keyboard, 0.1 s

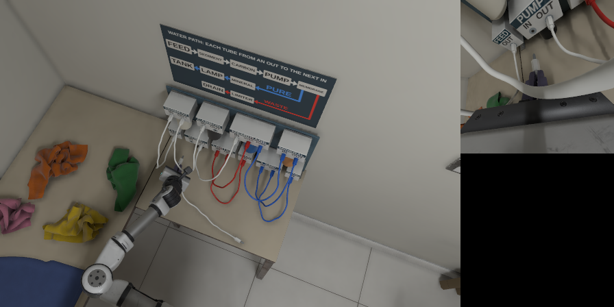R -226 1436 576, 1 63 77, 85 41 -34, 4. Base. Camera 1535, -1 91 40, 100 1 0

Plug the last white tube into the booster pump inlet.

> d6 f4 w16 x4
